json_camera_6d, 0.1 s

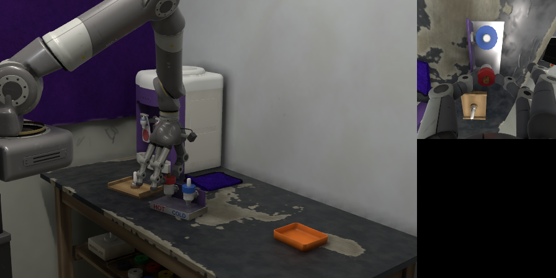R -123 113 1743, -2 97 24, -64 17 -75, 32, tips 0 -29 175, 30 94 176, 0 26 178, -30 95 177. Base. Camera 635, 2 -97 -24
{"arm": {"position": [-0.123, 0.113, 1.743], "rotation": [0.765, 0.171, -0.621, -0.644, 0.166, -0.747], "gripper": 0.032, "thumb": [0.000, -0.029, 0.175], "index": [0.030, 0.094, 0.176], "middle": [0.000, 0.026, 0.178], "ring": [-0.030, 0.095, 0.177]}, "base": [0.000, 0.000, 0.000]}

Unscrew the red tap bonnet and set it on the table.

{"arm": {"position": [-0.123, 0.109, 1.742], "rotation": [0.761, 0.172, -0.625, -0.648, 0.166, -0.744], "gripper": 0.018, "thumb": [0.000, -0.001, 0.163], "index": [0.030, 0.094, 0.176], "middle": [0.000, -0.017, 0.157], "ring": [-0.030, 0.094, 0.177]}, "base": [0.000, 0.000, 0.000]}
